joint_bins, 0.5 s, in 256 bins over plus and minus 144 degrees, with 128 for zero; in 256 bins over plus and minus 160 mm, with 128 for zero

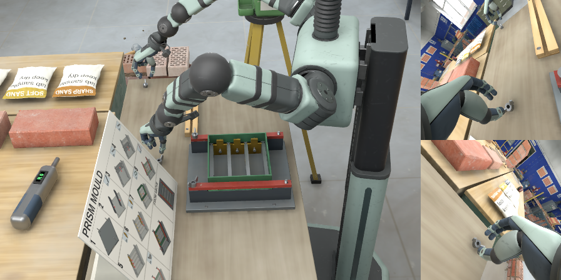R joints 120 17 16 76 9 -9 -27, 659 -229 53, -1 -1 -100, 99 17 -1, 25, tips 12 20 104, 19 58 105, 5 58 105, -8 34 55. L joints 133 32 24 117 12 8 -49, 503 158 59, 0 0 -100, -84 54 0, 26, tips 13 -20 104, 20 -58 105, 5 -58 105, -8 -34 55. Torso joints 722. Base. Camera 44 1317 1065, 19 -76 -63, -98 -21 -5

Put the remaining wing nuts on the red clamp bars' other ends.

126 128 128 125 126 126 126 80 128 128 128 128 128 128 128 128 128 128 128 128 127 128 128 127 127 128 128 80 128 128 128 128 128 128 128 128 128 128 128 128 128 128 128 128
